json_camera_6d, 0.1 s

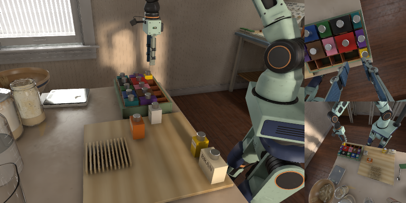R -7 -204 1007, -3 87 50, -28 -49 83, 41. Base. Camera 480, 2 -87 -49
{"arm": {"position": [-0.007, -0.204, 1.007], "rotation": [-0.961, 0.116, -0.252, -0.276, -0.487, 0.829], "gripper": 0.041}, "base": [0.000, 0.000, 0.000]}

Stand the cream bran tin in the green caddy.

{"arm": {"position": [0.012, -0.187, 0.949], "rotation": [-0.961, 0.120, -0.250, -0.276, -0.481, 0.832], "gripper": 0.041}, "base": [0.000, 0.000, 0.000]}
